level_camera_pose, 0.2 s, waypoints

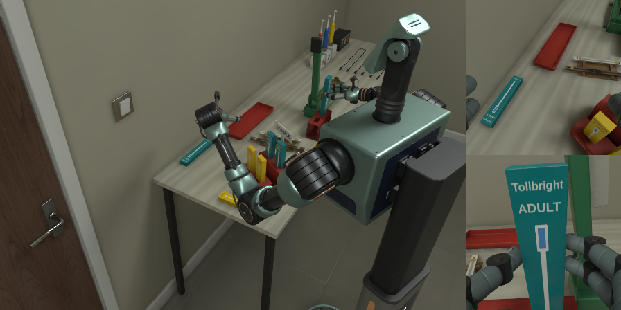R 445 923 1673, -82 20 53, 54 0 84, 35, tips 0 -26 145, 12 25 147, -12 26 147. L -48 806 1276, 12 54 83, 98 7 -18, 122, tips 0 70 145, 12 -69 147, -12 -69 147. Base. Camera 1130, 0 61 79, 100 0 0
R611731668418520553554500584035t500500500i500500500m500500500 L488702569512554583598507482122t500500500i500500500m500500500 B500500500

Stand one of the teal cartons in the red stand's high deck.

R611744668418521553554500584020t500511497i500491498m500492498 Lt500501500i500501500m500499500
